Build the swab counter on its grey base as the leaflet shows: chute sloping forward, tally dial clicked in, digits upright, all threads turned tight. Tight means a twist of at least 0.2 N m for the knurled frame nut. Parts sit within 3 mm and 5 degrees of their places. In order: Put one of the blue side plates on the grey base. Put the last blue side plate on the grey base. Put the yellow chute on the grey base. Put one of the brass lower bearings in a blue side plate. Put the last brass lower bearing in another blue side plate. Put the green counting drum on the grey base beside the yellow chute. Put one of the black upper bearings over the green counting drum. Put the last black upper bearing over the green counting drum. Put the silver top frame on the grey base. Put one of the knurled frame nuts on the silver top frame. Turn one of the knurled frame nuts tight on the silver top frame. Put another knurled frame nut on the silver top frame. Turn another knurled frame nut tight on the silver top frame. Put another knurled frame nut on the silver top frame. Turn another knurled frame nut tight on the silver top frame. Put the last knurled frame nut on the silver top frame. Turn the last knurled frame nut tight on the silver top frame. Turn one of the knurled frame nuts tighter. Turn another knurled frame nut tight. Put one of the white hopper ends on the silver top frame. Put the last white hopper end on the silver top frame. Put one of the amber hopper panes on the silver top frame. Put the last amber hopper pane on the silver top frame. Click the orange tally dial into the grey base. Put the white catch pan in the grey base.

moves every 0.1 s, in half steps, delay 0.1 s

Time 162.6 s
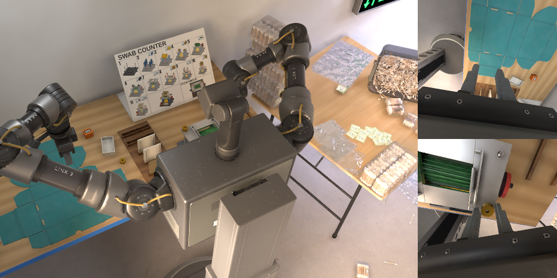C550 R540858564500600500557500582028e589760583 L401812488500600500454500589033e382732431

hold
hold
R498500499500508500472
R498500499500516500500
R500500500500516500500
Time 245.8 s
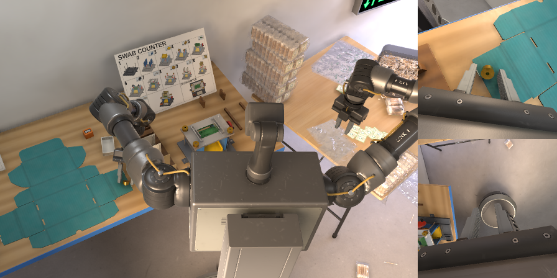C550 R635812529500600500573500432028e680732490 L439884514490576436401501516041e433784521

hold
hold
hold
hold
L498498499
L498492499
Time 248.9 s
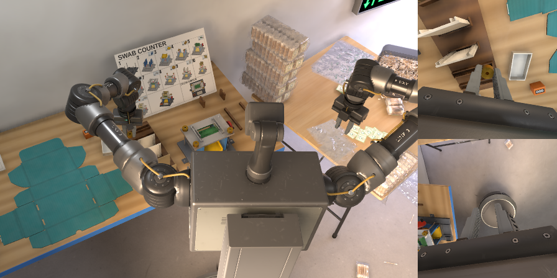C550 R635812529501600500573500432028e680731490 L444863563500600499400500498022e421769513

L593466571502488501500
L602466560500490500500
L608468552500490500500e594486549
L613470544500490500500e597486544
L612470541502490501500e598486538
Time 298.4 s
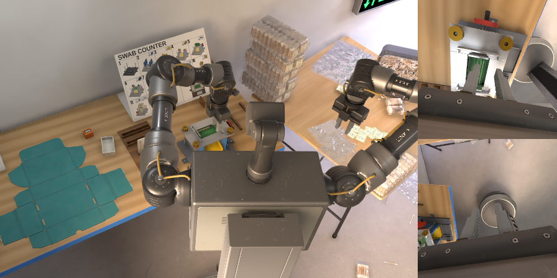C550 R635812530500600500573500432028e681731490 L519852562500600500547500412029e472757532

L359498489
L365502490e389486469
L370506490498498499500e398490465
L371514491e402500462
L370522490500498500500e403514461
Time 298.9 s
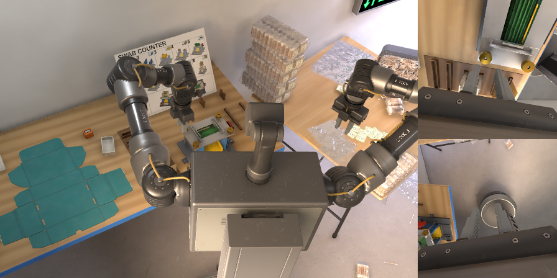C550 R635812529500600500573500432028e681732490 L486853560501600500549500413029e444755524

L370530490499498502500e413516459
L377530490e422520460
L398526493e431528463
L428522493e449532473
L455516498e469520482
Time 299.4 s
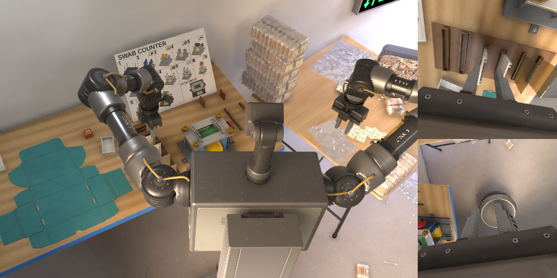C550 R635812529500600500573500432028e681732490 L459860558500600500549500413029e426761515

L479508500
L496502500
hold
hold
hold
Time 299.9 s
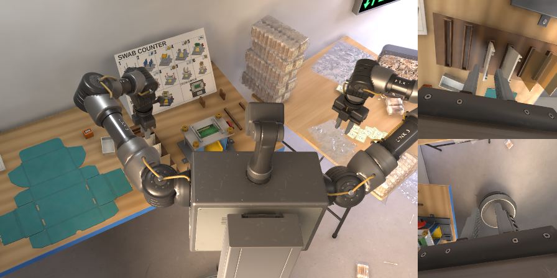C550 R635812529500600500573500432028e680732490 L456861557500600500549500413029e424762514

hold
hold
L502502501
hold
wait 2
L500526500500500500495
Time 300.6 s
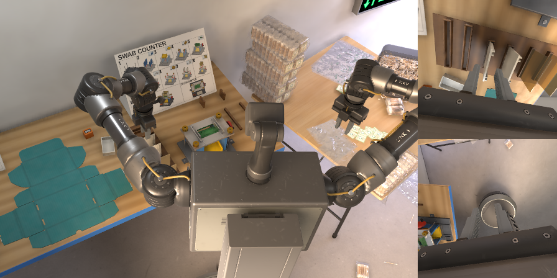C550 R635812529500600500573500432028e680732490 L456861558500600500549500413029e424762515

L502552501
L502562501
L501550503
L500528500
hold
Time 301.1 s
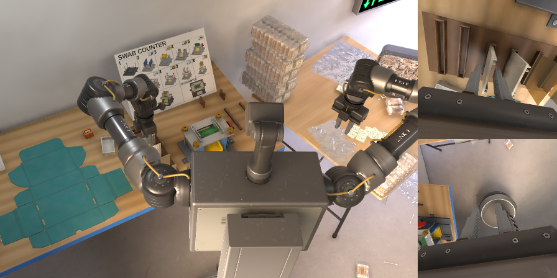C550 R635812530500600500573500432028e680732490 L457872558500600499549499413024e426769517

hold
hold
hold
L499500502500500500476
hold
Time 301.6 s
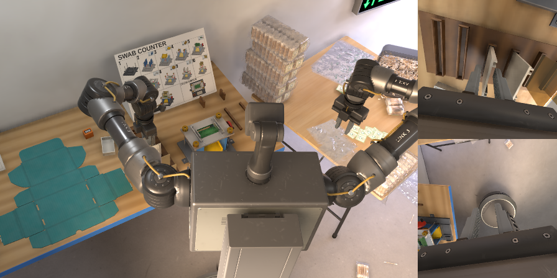C550 R635812530500600500573500432028e680732490 L457873558500600500549500413023e426770517

hold
hold
hold
hold
L501490498
L501474498
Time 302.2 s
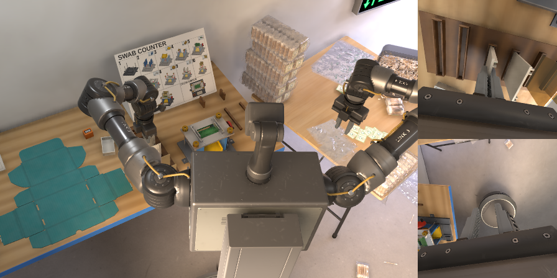C550 R635812529500600500573500432028e680732490 L457872558500600500549500413003e426769517

L507450499500494500500
L521426500500484500500
L544406500500464500500
L569396500500438500500e527444509
L591404499500414500500e545450519
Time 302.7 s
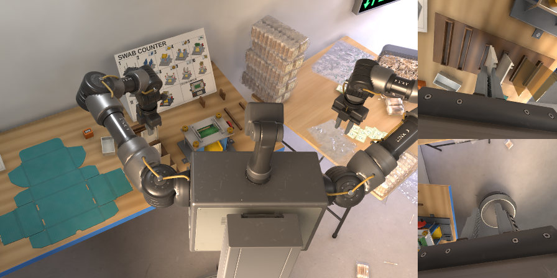C550 R635812529501600500573500432028e680731490 L464854558500600500569500427003e427759516

L606418500500396500500e561452526
L613438500498388499500e574458531
L617452500498384499500e590454533
L614468498498388499500e588470532
L608482500500396500500e584488530
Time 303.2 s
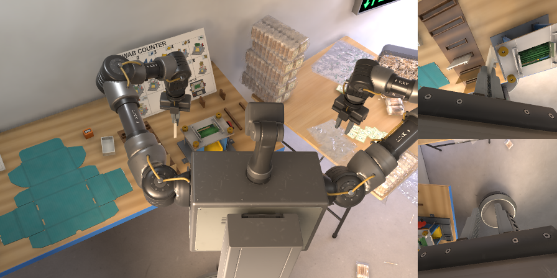C550 R635812529500600500573500432028e680731490 L491839558500600500599500511003e446748523

L595498499500418500500e576496525
L572512499500450500500e561498518
L544514500501476498500e537502512
hold
L503504499
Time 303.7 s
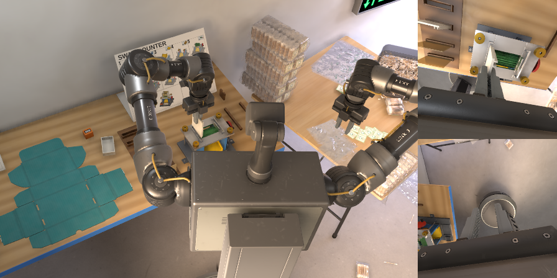C550 R636812530500600500573500432028e680731490 L507840558500600500587500550003e458748527

hold
hold
L499508502
L497518501498500499500
L497524501
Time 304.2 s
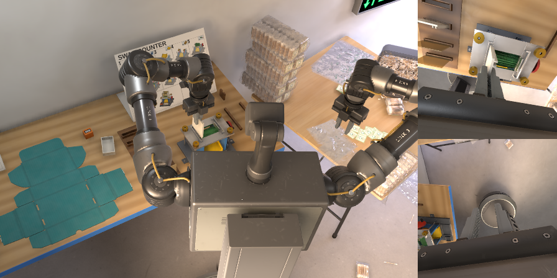C550 R635812529500600500573500432028e681731490 L507842558501600500587499550003e458750528

L497524501
L497520501
L498518499
hold
hold
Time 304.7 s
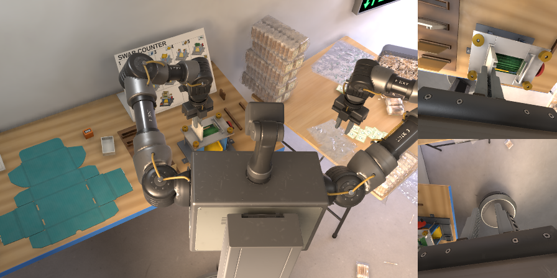C550 R635812529500600500573500432028e681731490 L507846558501600500587499550003e458753529

hold
L500504500499500502521
hold
hold
hold
hold
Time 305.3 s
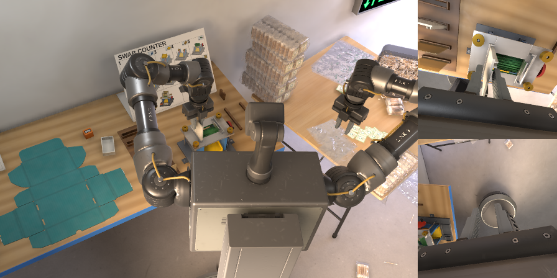C550 R635812530500600500573500432028e681731490 L507847558500600500587500550024e459753529

hold
L498494499
L500478500
L500460500
L498446499500498500500
